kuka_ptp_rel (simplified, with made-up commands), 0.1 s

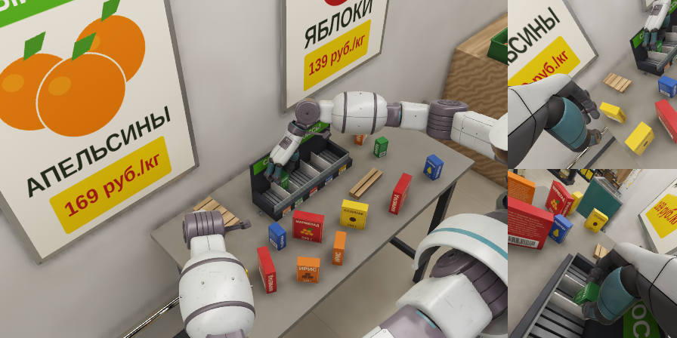R joints 78 27 -69 73 94 -63 -56, 780 -4 93, 8 3 -100, 1 100 3, 33, tips 21 31 153, 33 84 155, 9 85 154. L joints 50 84 -34 116 78 -58 14, 600 446 271, 0 0 -100, -95 30 0, 20, tips 21 -38 153, 34 -78 154, 9 -79 155. Torso joints 539. Base. Camera -105 829 1338, 55 -44 -70, -66 -75 -5

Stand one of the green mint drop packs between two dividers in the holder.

R: PTP_REL {A1 0.02, A2 -0.13, A3 -0.01, A4 -0.20, A5 0.00, A6 -0.02, A7 -0.07}
R: GRIP(18.5)
L: PTP_REL {A1 0.00, A2 -0.06, A3 -0.01, A4 -0.11, A5 0.02, A6 -0.01, A7 -0.09}
L: GRIP(19.9)
